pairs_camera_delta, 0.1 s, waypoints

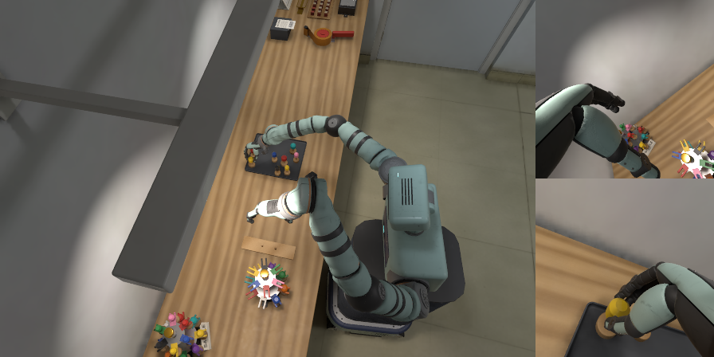R -83 -96 1716, -13 75 65, -88 -39 28, 22, tips 12 20 105, 18 54 106, 3 55 106. L 8 106 927, 6 49 87, 99 7 -10, 81, tips 13 10 103, 18 -89 104, 3 -90 105. Base. Camera 1498, -6 -49 -87

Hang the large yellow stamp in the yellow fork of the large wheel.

R: position x=+0 y=-3 z=-11 rotation rx=+0.2 ry=+0.1 rz=-0.1 grip=-16 thumb thumb_x=+1 thumb_y=+12 thumb_z=-4 index index_x=-1 index_y=-8 index_z=-3 middle middle_x=+0 middle_y=-3 middle_z=-2 | L: position x=+0 y=+1 z=+0 rotation rx=+0.0 ry=+0.1 rz=-0.1
